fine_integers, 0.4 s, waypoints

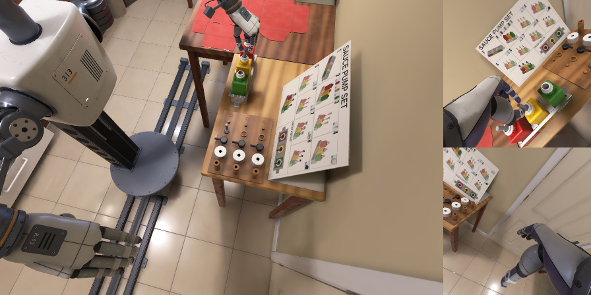R 431 -396 1194, 0 0 -100, 100 0 0, 96, tips 15 -12 123, 21 106 124, 4 106 125, -13 107 122, -28 104 102. L 570 295 1024, 2 -1 -100, -97 25 -2, 6, tips 15 -31 124, 16 -59 126, 7 -44 69, -10 -41 61, -22 -40 55. Base. Camera 656 -356 1626, -12 38 -92, 97 23 -3
43080,-39609,119355,-22203,-22219,-6,9600,1497,-1205,12306,2110,10566,12424,396,10633,12532,-1253,10668,12163,-2813,10436,10223,57009,29494,102367,-19135,24814,-225,586,1507,-3073,12424,1561,-5927,12553,673,-4391,6872,-953,-4149,6116,-2155,-4009,5535,0,0,0

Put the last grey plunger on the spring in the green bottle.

43045,-39639,119376,-22204,-22219,-8,9600,1492,-1200,12307,2112,10562,12425,393,10631,12533,-1256,10666,12164,-2815,10434,10224,56910,26297,104065,-19126,24807,-243,887,1507,-2973,12424,1492,-6459,12533,578,-4314,7315,-1051,-4144,6390,-2152,-4008,5723,-1,-2,-1
